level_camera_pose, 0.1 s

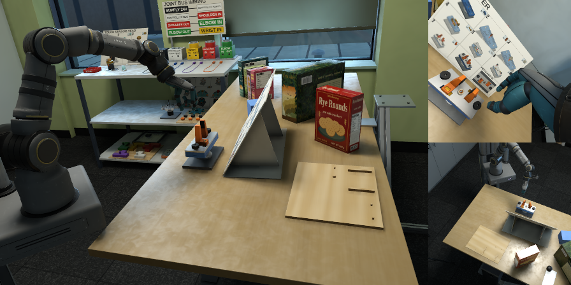R -123 363 1103, 0 100 0, 97 0 -25, 17, tips 13 19 105, 13 60 105, 6 36 62. Base. Camera 586, -4 41 91, 100 9 0
R469591526500600500597500475017t500500500i500500500m500500500 B500500500

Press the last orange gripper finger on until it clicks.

done
